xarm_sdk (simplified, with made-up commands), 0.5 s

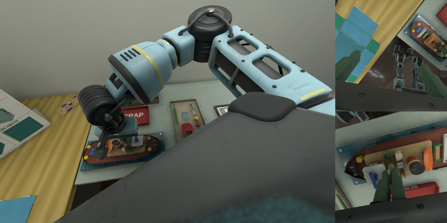R 380 4 115, 0 0 -100, 42 91 0, 5. L 398 297 402, 0 0 -100, 0 -100 0, 110. Base. Head -32 54. Camera 167 -39 518, 49 -31 -81, -54 -84 0
right.set_servo_cartesian([379.9, 3.7, 115.2, 179.9, 0.1, 155.5])
right.set_gripper_position(37)
left.set_servo_cartesian([397.6, 296.9, 402.2, 179.9, -0.2, 0.0])
left.set_gripper_position(850)
base.move(0.0, 0.0, 0.0)
head.move(-32.4, 54.4)

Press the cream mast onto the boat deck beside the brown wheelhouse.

right.set_servo_cartesian([380.2, 3.5, 116.2, 180.4, -0.2, 155.0])
right.set_gripper_position(107)
left.set_servo_cartesian([398.9, 297.1, 402.2, 179.9, -0.1, 0.0])
